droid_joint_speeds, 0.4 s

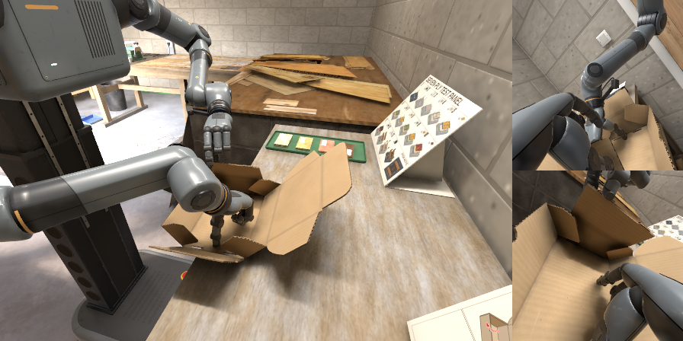R joints 14 35 -44 107 49 -56 -25, 463 -55 14, 0 0 -100, 34 94 1, 71, tips 17 -12 121, 29 107 123, 6 44 75, -13 40 67. L joints 16 71 -63 134 42 -6 2, 387 38 136, 18 -46 -87, -32 81 -50, 27, tips 17 -17 123, 26 -78 125, 6 -44 75, -13 -40 67. Torso joints 737. Base. Camera 633 -460 454, -22 82 -53, 96 26 0

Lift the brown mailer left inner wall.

[0.00, 0.00, 0.00, 0.00, 0.00, 0.00, 0.00, 0.30, 0.000, 0.000, 0.000, 0.000, 0.000, 0.000, 0.000, 0.000, 0.000, 0.000, 0.000, 0.000, 0.73, 0.73, -0.86, 0.05, 0.01, 0.75, 0.23, 0.70, 0.000, 0.003, 0.002, 0.000, 0.000, 0.000, 0.000, 0.000, 0.000, 0.000, 0.000, 0.000, -0.001, 0.000, 0.000, 0.000]
